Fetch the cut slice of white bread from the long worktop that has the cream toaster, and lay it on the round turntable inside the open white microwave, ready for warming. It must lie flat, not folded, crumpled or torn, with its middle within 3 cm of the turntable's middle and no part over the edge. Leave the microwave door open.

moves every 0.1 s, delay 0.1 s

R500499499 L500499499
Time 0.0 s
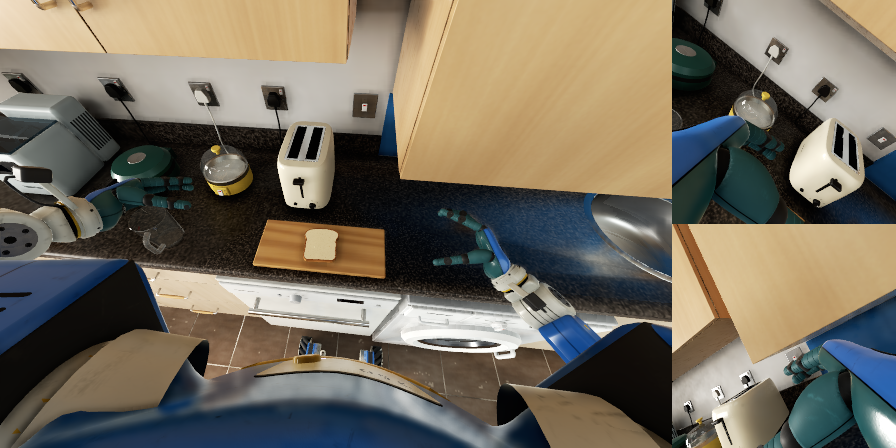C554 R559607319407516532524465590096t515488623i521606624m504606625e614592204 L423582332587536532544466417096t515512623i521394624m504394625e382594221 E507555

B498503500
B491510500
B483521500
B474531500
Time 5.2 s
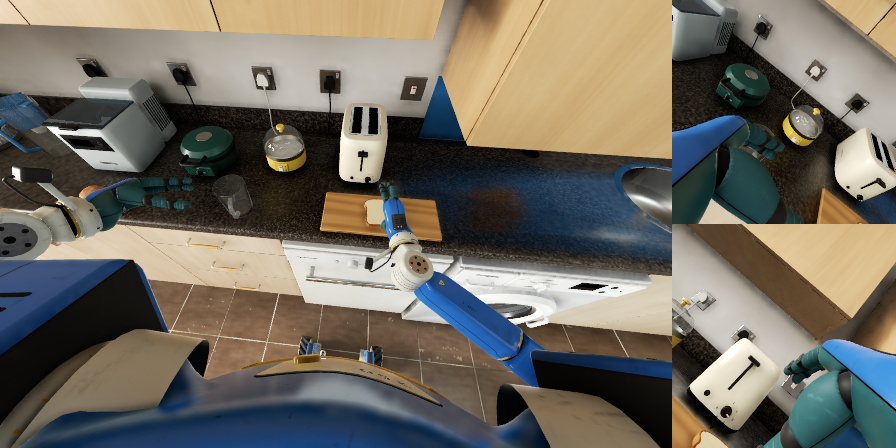C554 R534624354498564577498423564096t515488623i521606624m504606625e598614244 L423582332588536532544466417096t515512623i521394624m504394625e383594221 E507555

hold
hold
R501498499
R501497498
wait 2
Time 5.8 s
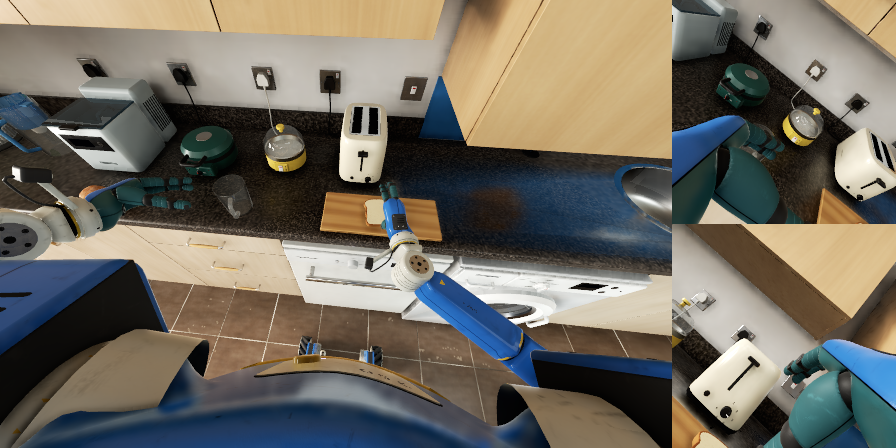C554 R534623354498564577498423564096t515488623i521606624m504606625e598614244 L423582332588536532544466417096t515512623i521394624m504394625e383594221 E507555

hold
R501499499i500499500m500485500
Ri501487503m500480501
Ri502480504m499484502
Ri502480503m499488503
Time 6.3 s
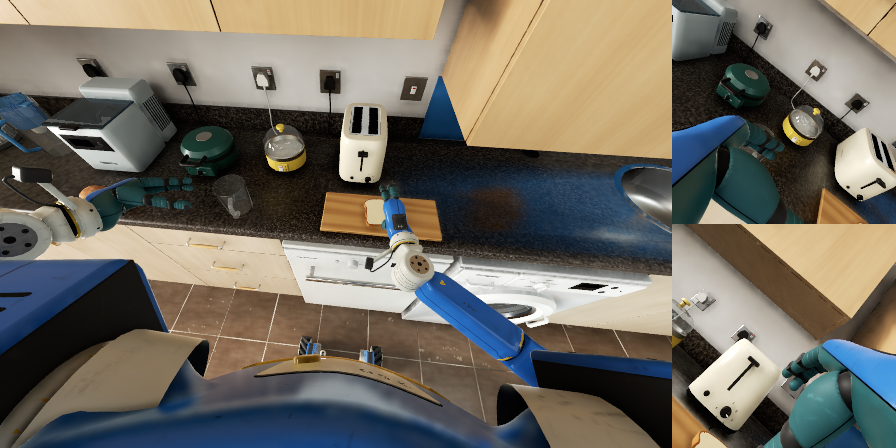C554 R534623354498564577498423564091t515488623i522597626m504590626e598614244 L423582332588536532544466417096t515512623i521394624m504394625e383594221 E507555

Ri500480501m499488502
Ri499480499m500486500
Ri498481498m501485499
Ri499483497m501485498
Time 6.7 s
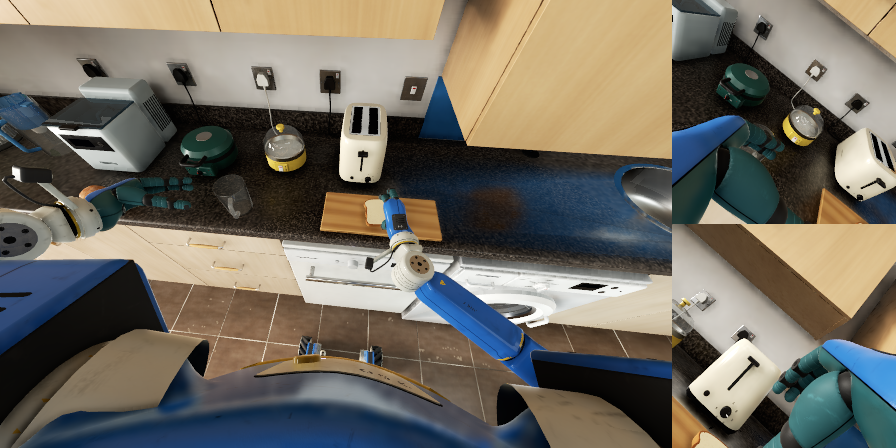C554 R534623354498564577498423564070t515488623i522570628m503575628e598614244 L423582332588536532544466417096t515512623i521394624m504394625e383594221 E507555

Rm501486498
Rm500490498
hold
hold
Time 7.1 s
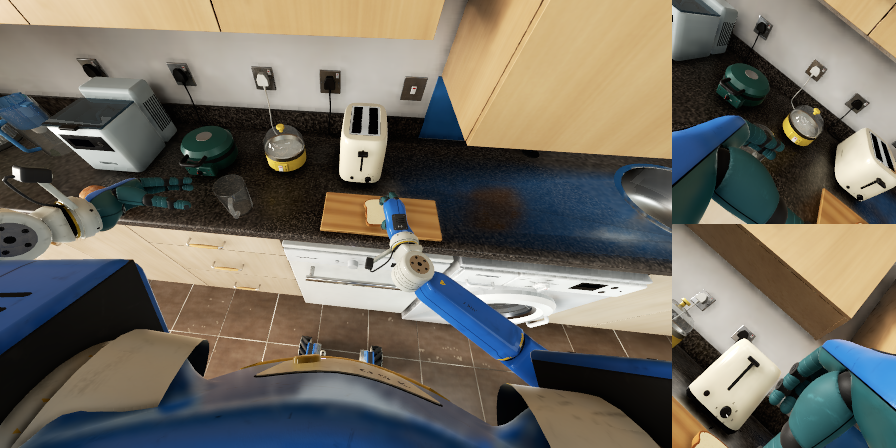C554 R534623354498564577498423564055t515488623i521557625m504558626e598614244 L423582332588536532544466417096t515512623i521394624m504394625e383594221 E507555

R503502508501500501500
R504505519503500501500
R505508530504500500500e491502517
R506510537505500500500e489501521
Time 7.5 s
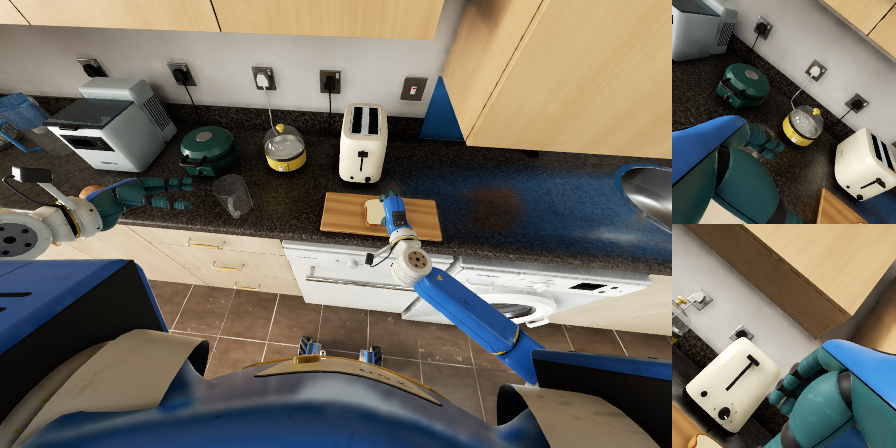C554 R535625359498562578499422562054t515488623i521557625m504557625e597614246 L423582332588536532544466417096t515512623i521394624m504394625e383594221 E507555

R507511540506500500500e486502523
R507512538505500501500e485502522
R506512530504500501500
R504512521503500500500
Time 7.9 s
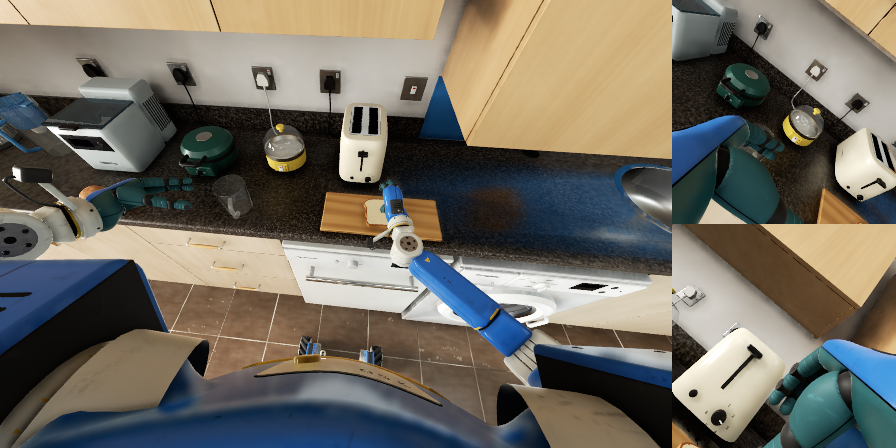C554 R537630375498556582499417556054t515488623i521557625m504557625e591615255 L423583332587536532544466417096t515512623i521394624m504394625e383594221 E507555

R503513510502500500500
R502513502
R500508490
R499502481
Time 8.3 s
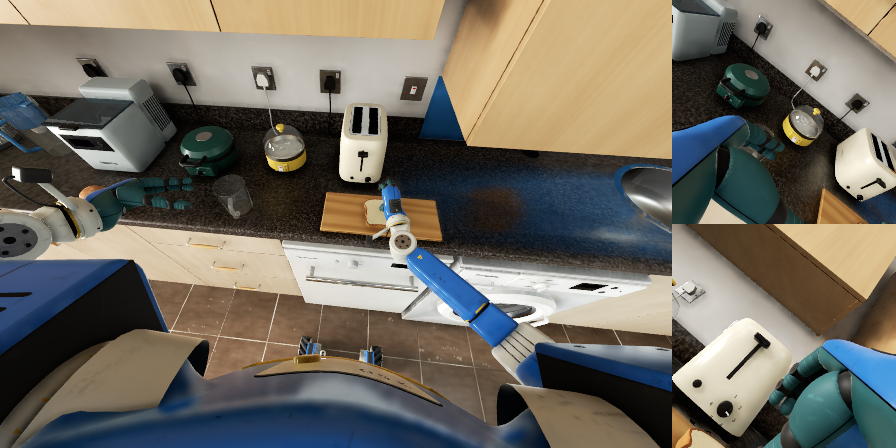C554 R538636379497554584499416554054t515488623i521557625m504557625e588616258 L423582332588536532544466417096t515512623i521394624m504394625e383594221 E507555

R498499474
R498499470
R498499469e508502478
R498499470e508501480
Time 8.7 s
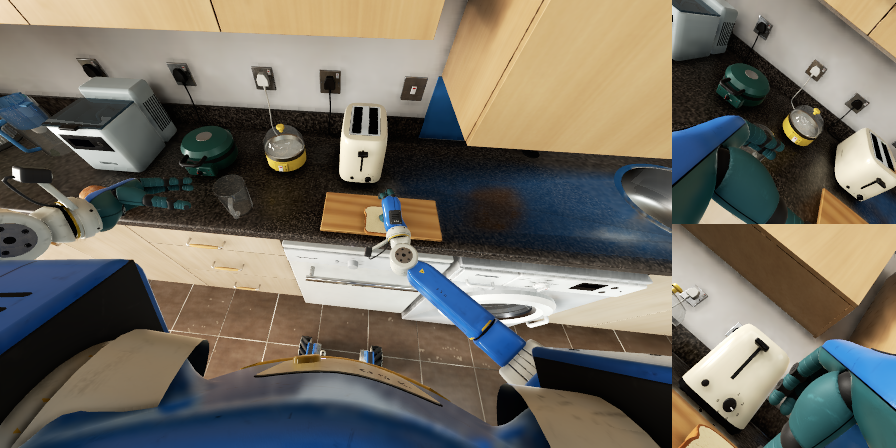C554 R537636369497555584499416555054t515488623i521557625m504557625e589617251 L423582332588536532544466417096t515512623i521394624m504394625e383594221 E507555

R498499476
R499498480
R498492483
R498486481
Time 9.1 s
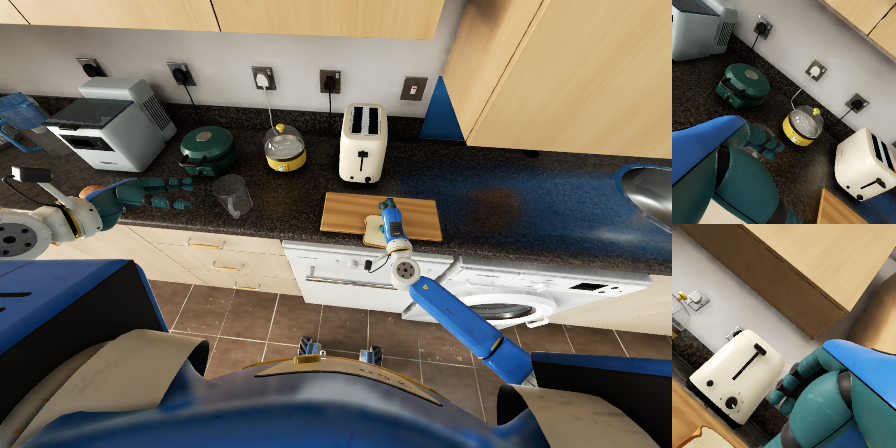C554 R536635360498555584499416555054t515488623i521557625m504557625e591618244 L423582332588536532544466417096t515512623i521394624m504394625e383594221 E507555

R498488471
R497495461
R496499456e506497468
R496499457e506496470
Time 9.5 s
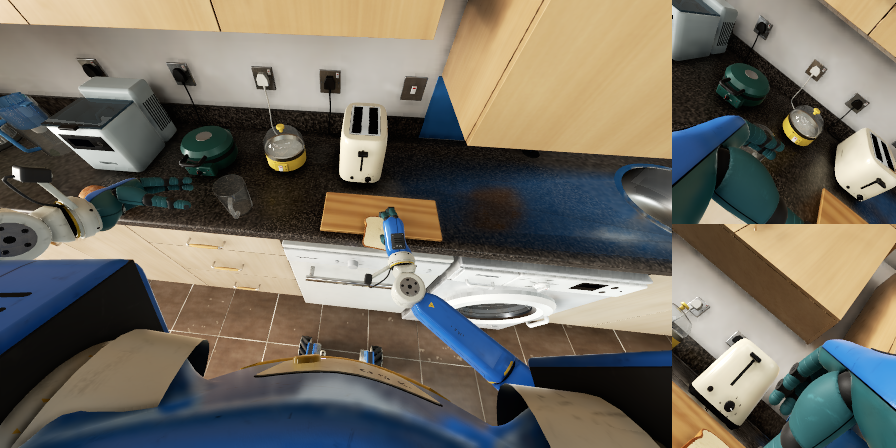C554 R534632347498555584499416555054t515488623i521557625m504557625e593618234 L423582332588536532544466417096t515512623i521394624m504394625e383594221 E507555

R497500465e505496476
R498501476
R499500488
hold
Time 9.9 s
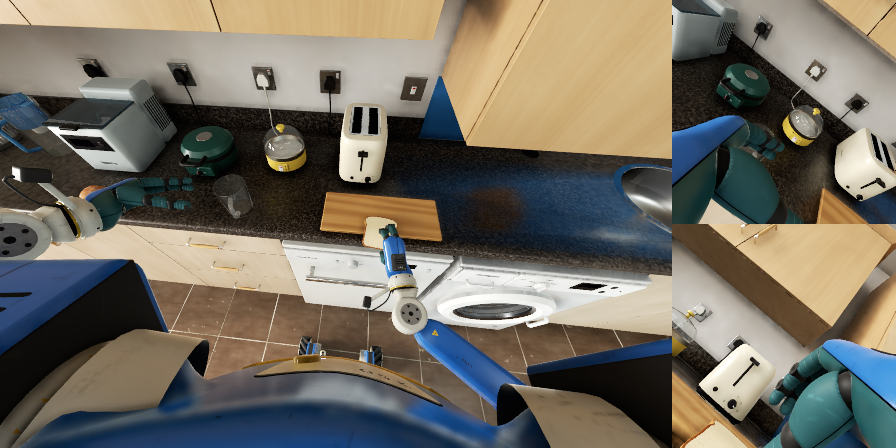C554 R533633335498554584499416554054t515488623i521557625m504557625e595616225 L423582332588536532544466417096t515512623i521394624m504394625e383594221 E507555

hold
hold
R501508499499500500500
R502518499498500500500
R502527501497500499500
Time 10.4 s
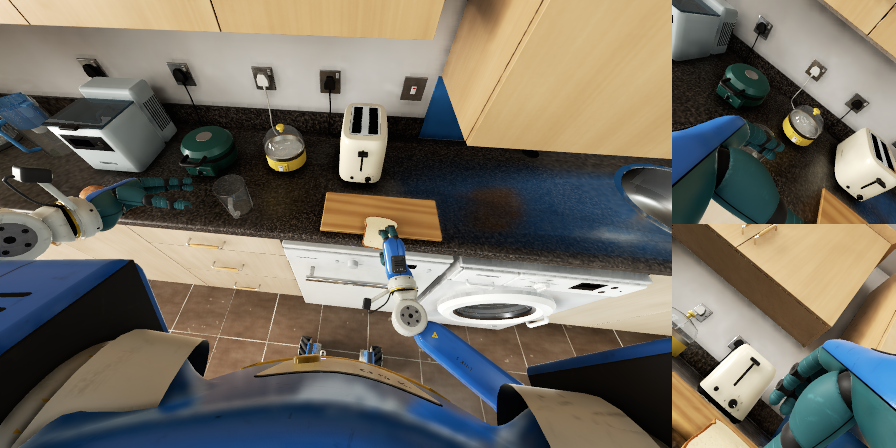C554 R532634335498555584499416555054t515488623i521557625m504557625e595616224 L423582332588536532544466417096t515512623i521394624m504394625e383594221 E507555

R502529504496500499500
R502524511496500500500
R503514518497500500500
R504507521497500500500
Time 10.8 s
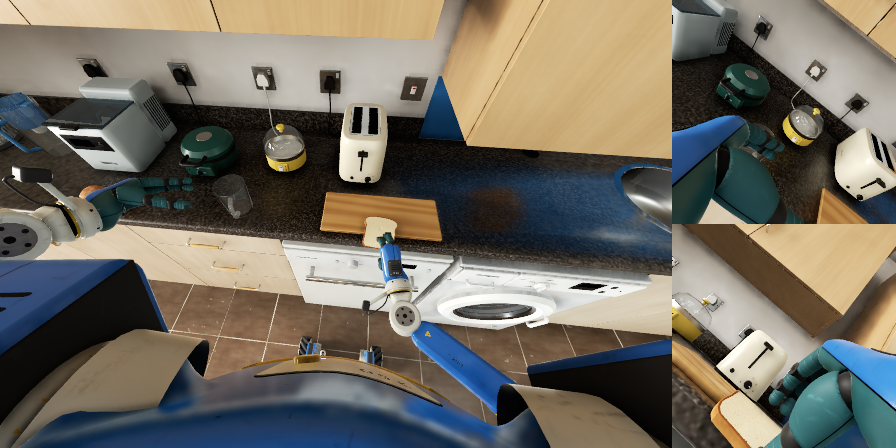C554 R533645337498559581498419559054t515488623i521557625m504557625e593618226 L423582332588536532544466417096t515512623i521394624m504394625e383594221 E507555

R503505520497500500500
R502507513
R501509504
R501509496502500500500
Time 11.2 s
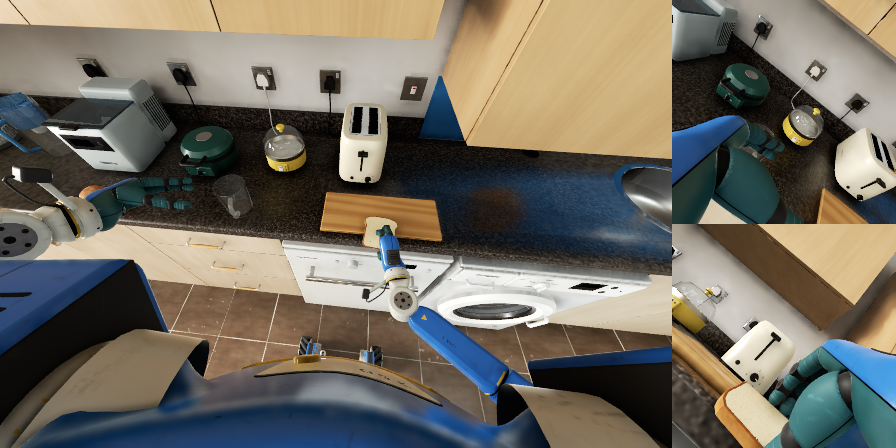C554 R534649344498562579498421562054t515488623i521557625m504557625e591619231 L423582332588536532544466417096t515512623i521394624m504394625e383594221 E507555

R500506491503500500500
R500506488504500500500
R500505489504500500500
R500505490504500500500
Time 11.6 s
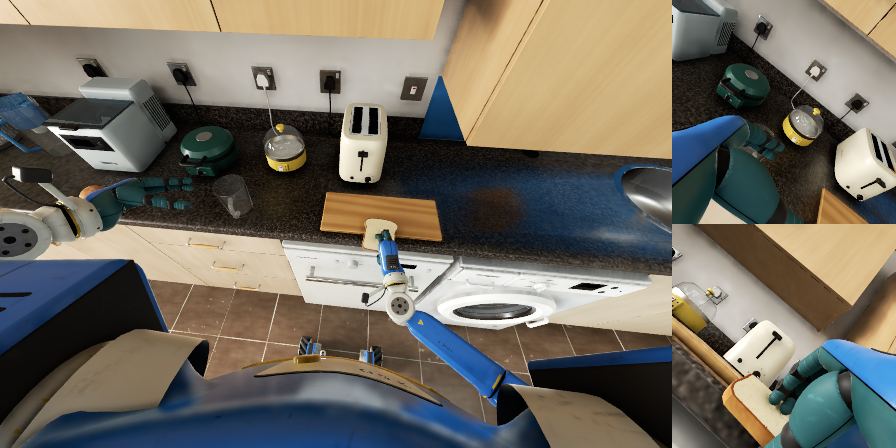C554 R534652342498559581498419559054t515488623i521557625m504558626e590619231 L423582332588536532544466417096t515512623i521394624m504394625e383594221 E507555

R500503491504500500500
R501502494
hold
hold
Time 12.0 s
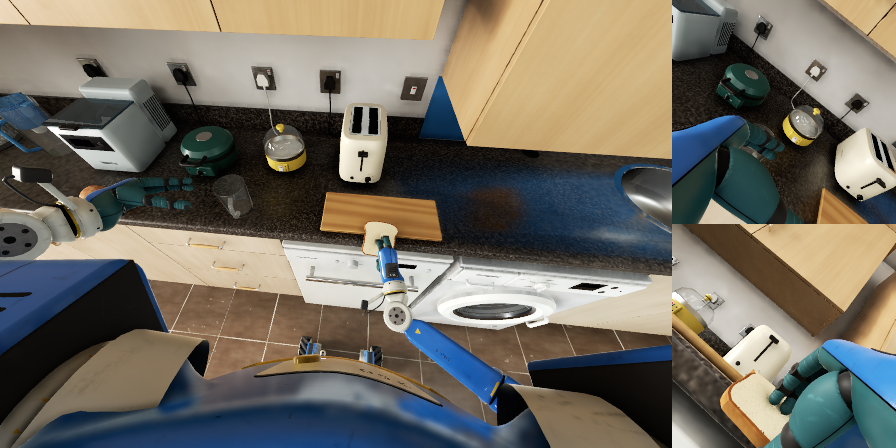C554 R533653339498554584498416554054t515488623i521557625m504558626e590619230 L423582332588536532544466417096t515512623i521394624m504394625e383594221 E507555

hold
Rt499515502
Rt498526503
Rt499537502
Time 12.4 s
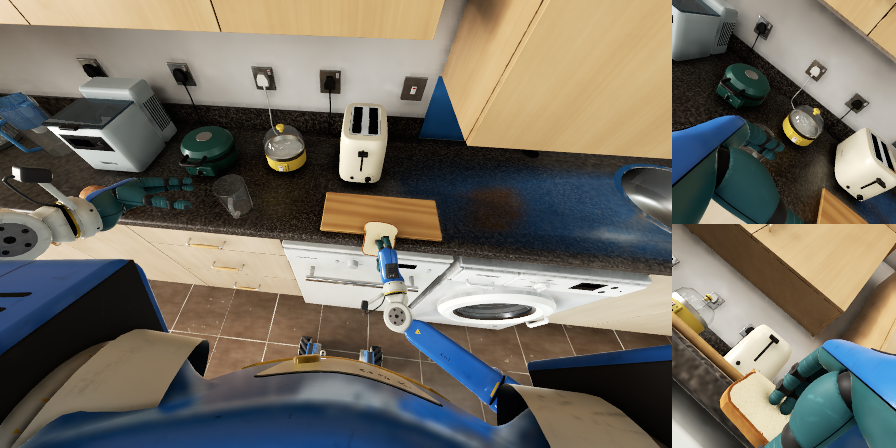C554 R533654339498555584498416554046t515496625i521557625m504558626e590619230 L423582332588536532544466417096t515512623i521394624m504394625e383594221 E507555

Rt501534499
hold
hold
hold
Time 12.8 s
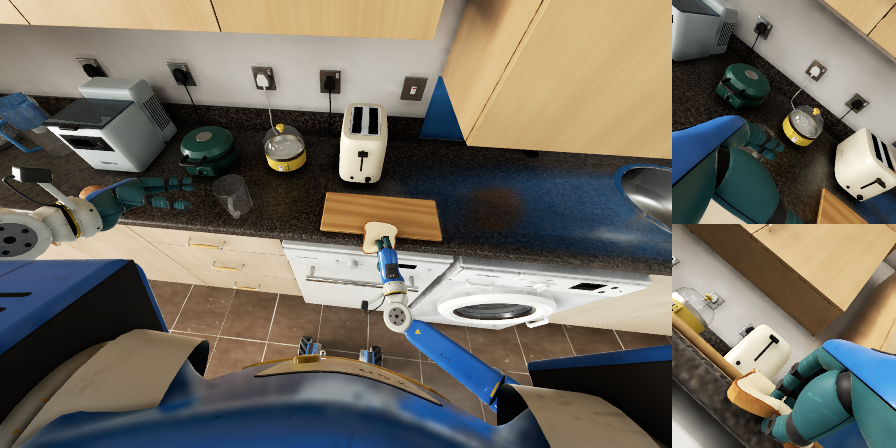C554 R533654339498555584498416555011t515532625i521557625m504558626e590619230 L423582332588536532544466417096t515512623i521394624m504394625e383594221 E507555

hold
hold
hold
R500492498
R500485496
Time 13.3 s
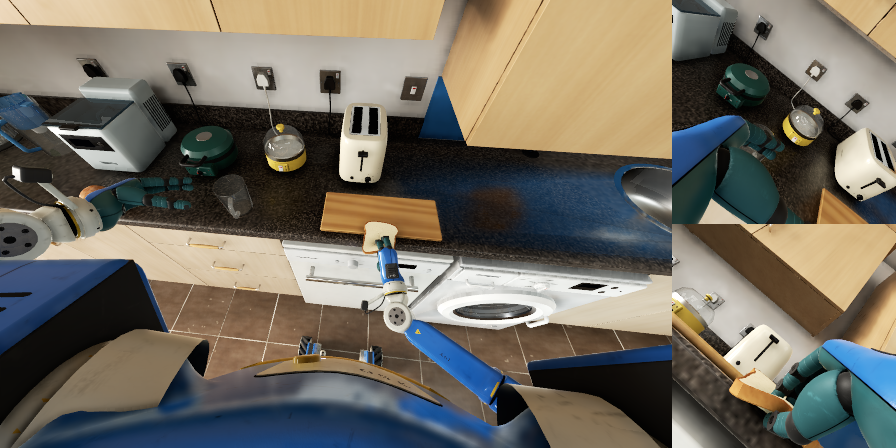C554 R533654339498555584498416554008t515534625i521557625m504558626e590619230 L423582332588536532544466417096t515512623i521394624m504394625e383594221 E507555

R500481495
R500478496
R500471497
R501465497
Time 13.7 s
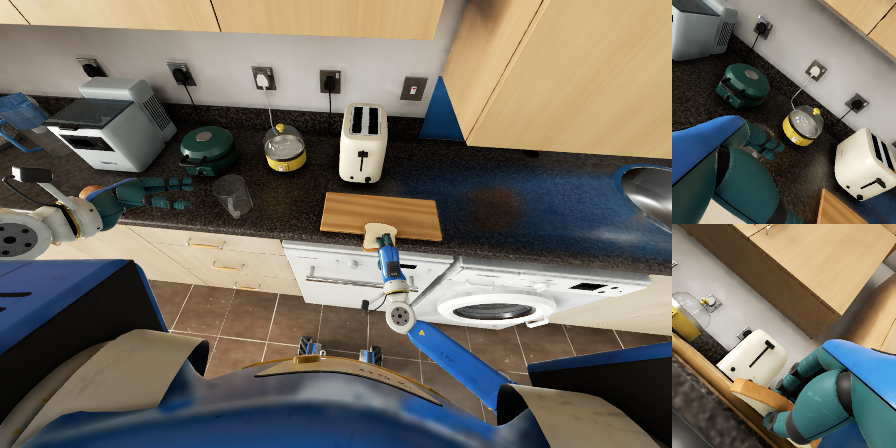C554 R533647338498555584498416555008t515534625i521557625m504558626e592618227 L423582332588536532544466417096t515512623i521394624m504394625e383594221 E507555

R502462495e510494494
R504462492501499500500
R509465487501495501500
R515472482501491501500
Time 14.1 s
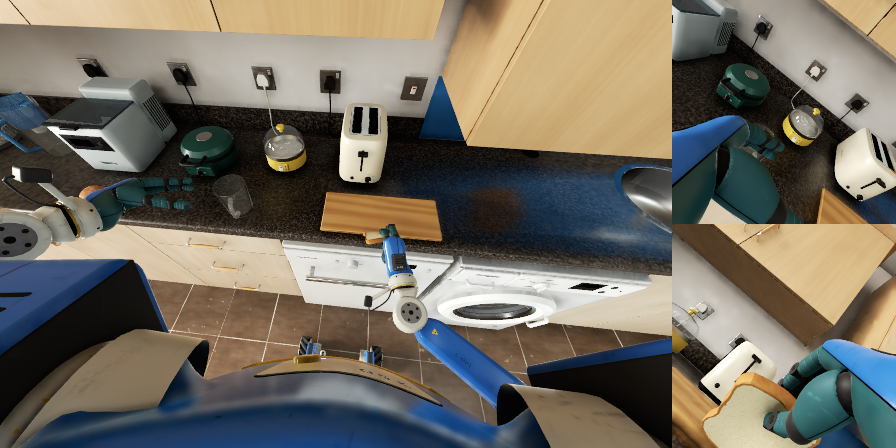C554 R534632336498555584498416555008t515535625i521557625m504557626e595616224 L423582332588536532544466417096t515512623i521394624m504394625e383594221 E507555

R521478476501487501500
R525483472501485500500
R527487470500484500500
R529488469500484500500
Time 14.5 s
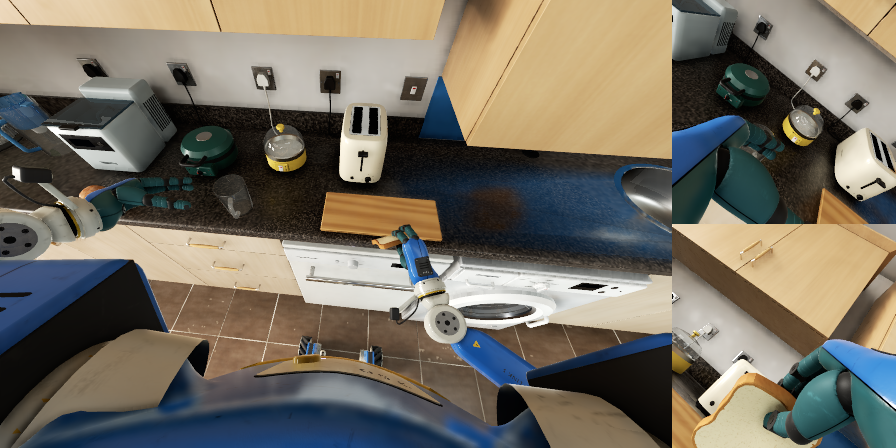C554 R540623327484554583490416553008t515535625i521557625m504557626e611603217 L423582332588536532544466417096t515512623i521394624m504394625e383594221 E507555

R528489469500484501500e540434497
R527490470501484501500
R525490471501484501500
R522490475500486501500
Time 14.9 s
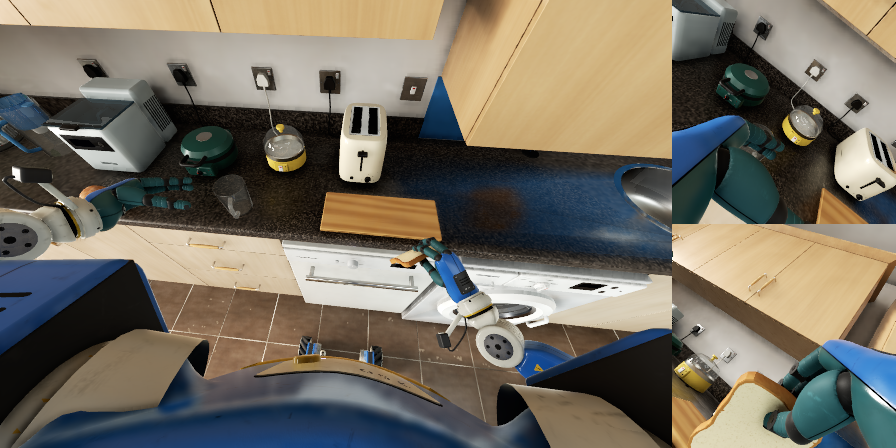C554 R551619314465554577478416549008t515535625i521557625m504557626e627576215 L423582332588536532544466417096t515512623i521394624m504394625e382594221 E507555

R517492481500489501500
R512494486501493500500
R506497493501497500500
R502498497500499500500
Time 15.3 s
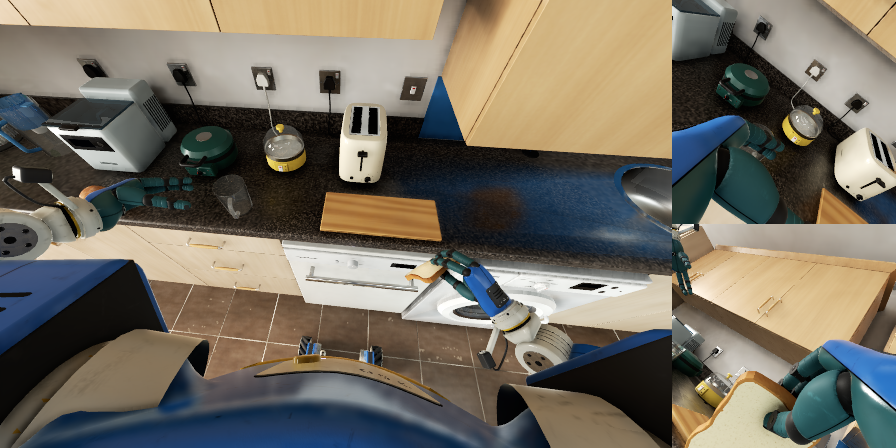C554 R557616305452553570471415544008t515535625i521557625m504557626e632558218 L422582332588536532544466417096t515512623i521394624m504394625e382594221 E507555

hold
hold
hold
hold
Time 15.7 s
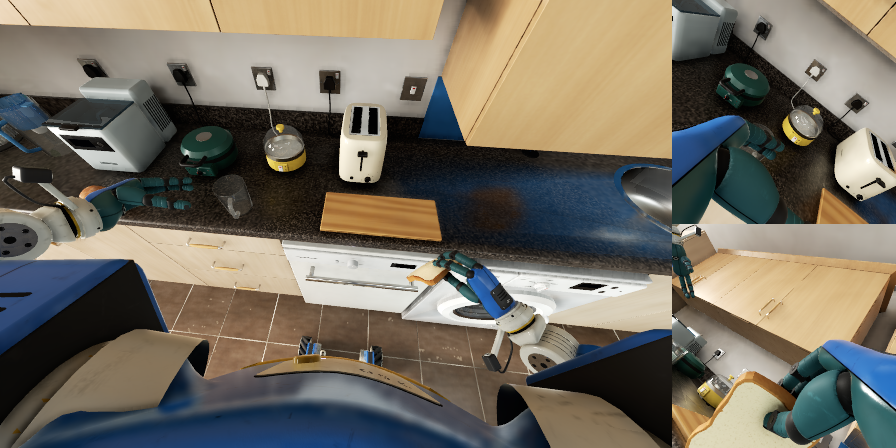C554 R558615304452553570470415544008t515535625i521557625m504557626e632556218 L422582332587536532544466417096t515512623i521394624m504394625e382594221 E507555

hold
R499499500
hold
hold
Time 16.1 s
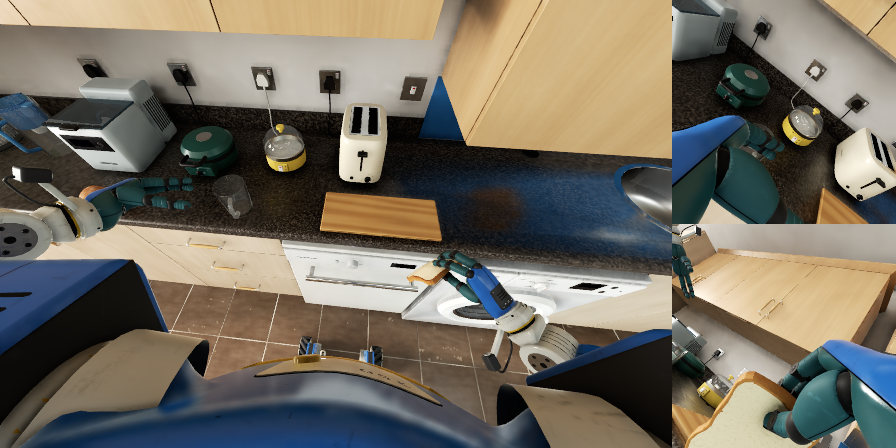C554 R557615304452553570470415544008t515535625i521557625m504557626e632557218 L422582332587536532544466417096t515512623i521394624m504394625e382594221 E507555

hold
hold
hold
hold
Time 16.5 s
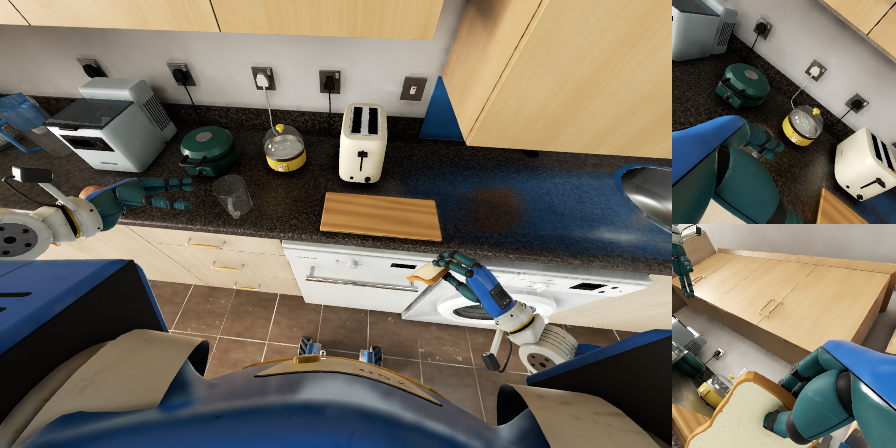C554 R557615305452553570470415544008t515535625i521557625m504557626e632557218 L422582332587536532544466417096t515512623i521394624m504394625e382594221 E507555

hold
hold
hold
hold
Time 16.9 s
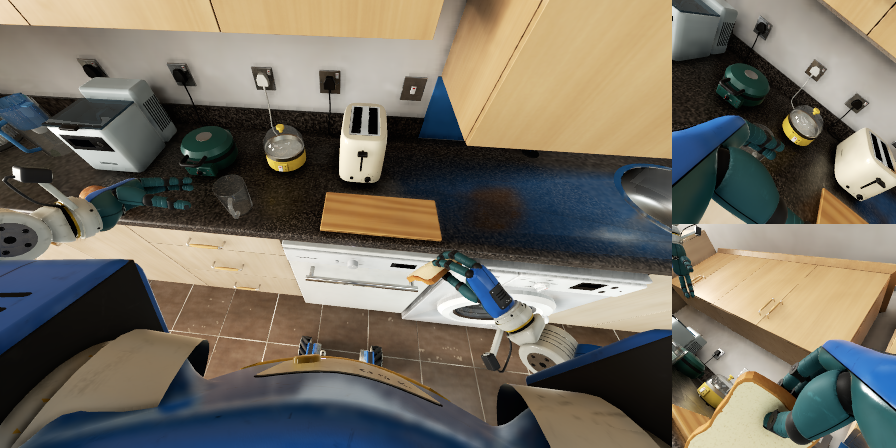C554 R557615305452553570470415544008t515535625i521557625m504557626e632557218 L422582332587536532544466417096t515512623i521394624m504394625e382594221 E507555

hold
E498499
E482491
E452478
